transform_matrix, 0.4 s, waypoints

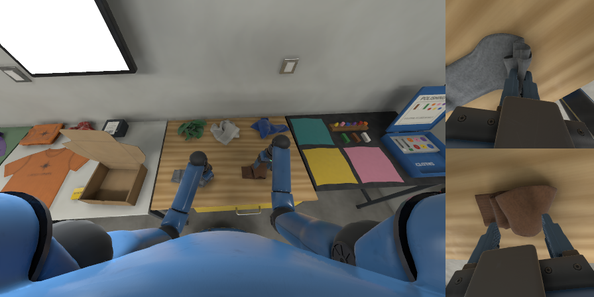R 495 -224 881, -1 17 -98, 6 -98 -17, 68. L 426 89 854, 0 -8 -100, -71 -71 5, 10. Base. Head 0 56. Camera 101 0 1642, 56 0 -83, 0 -100 0
right matrix: 0.998 0.062 -0.012 0.495 0.063 -0.983 0.173 -0.224 -0.001 -0.173 -0.985 0.881; gripper: 0.068
left matrix: 0.709 -0.705 0.002 0.426 -0.703 -0.707 -0.075 0.089 0.054 0.052 -0.997 0.854; gripper: 0.010
base: 0.000 0.000 0.000
head: 0.001 0.977

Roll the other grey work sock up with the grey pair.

right matrix: 0.998 0.061 -0.013 0.495 0.062 -0.983 0.172 -0.224 -0.002 -0.173 -0.985 0.881
left matrix: 0.779 -0.614 -0.127 0.435 -0.622 -0.731 -0.282 0.103 0.080 0.299 -0.951 0.857; gripper: 0.005
